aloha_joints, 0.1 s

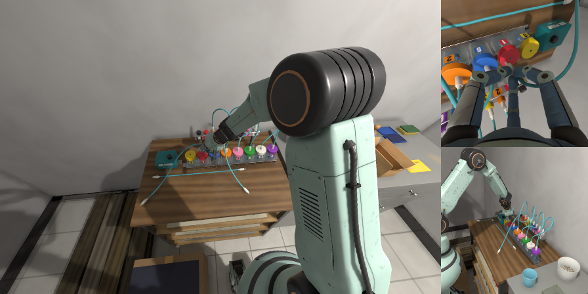R joints -15 28 111 66 18 -99, 529 222 970, 35 41 -84, 50 68 54, 6, tips 0 -15 147, 9 2 144, -9 2 144. Torso joints 303. Base. Head -6 50. Camera 47 202 1552, 64 -7 -77, -11 -99 0
[-0.258, 0.494, 1.931, 1.148, 0.320, -1.727, 0.04, 0.000, -0.015, 0.147, 0.009, 0.002, 0.144, -0.009, 0.002, 0.144, 0.303, 0.000, 0.000, 0.000, -0.105, 0.872]

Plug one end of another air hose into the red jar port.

[-0.253, 0.533, 1.930, 1.449, 0.332, -1.983, 0.00, 0.000, -0.014, 0.147, -0.005, -0.001, 0.136, 0.004, -0.001, 0.136, 0.303, 0.000, 0.000, 0.000, -0.106, 0.872]
